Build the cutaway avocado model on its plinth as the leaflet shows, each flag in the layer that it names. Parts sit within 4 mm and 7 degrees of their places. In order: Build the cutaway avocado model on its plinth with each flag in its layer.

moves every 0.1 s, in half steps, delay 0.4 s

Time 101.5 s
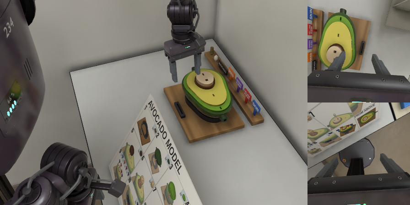C545 R458690348509600499490500401110e388649289 L512695466508599485410500457069e445590494

R497500498
hold
Re496502511
Re488502528
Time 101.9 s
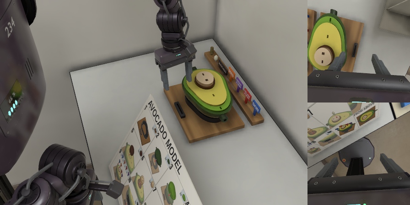C545 R458690348508600499490500401110e388649289 L510696464508598485411500455069e444589495

Re482504541
Re483502548
Re483502551
Re485500552
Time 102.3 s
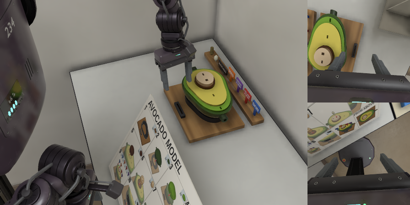C545 R458690348508600499490500400110e387649291 L510696464508598484410500455069e443589495

Re488500551
hold
hold
hold
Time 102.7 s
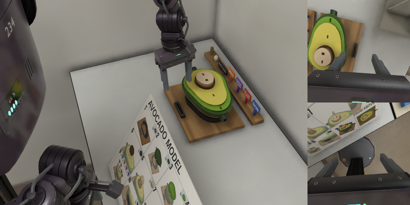C545 R458690348509600499490500400110e383649302 L509696464508598484410500456069e443589495

B501501499
B504507493
L498498499 B511519481
B519531469
B525540460
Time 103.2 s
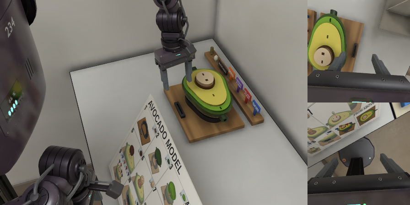C545 R458690348508600499490500401110e382649305 L510696464508598484410500456069e444589495

B527544457
B527544457
B523538462
B517528471
